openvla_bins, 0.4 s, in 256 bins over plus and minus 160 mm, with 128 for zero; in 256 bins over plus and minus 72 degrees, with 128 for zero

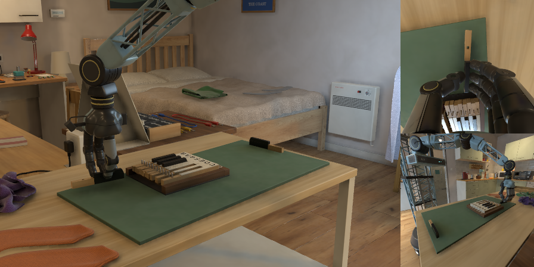R -262 97 1230, -2 95 30, -52 -27 81, 6, tips 0 -16 175, 30 13 178, 0 14 178, -30 14 178. Camera 473, 0 -97 -26

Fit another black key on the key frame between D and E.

163 96 130 128 125 128 0 128 128 128 128 128 128 128 128 128 128 128 128
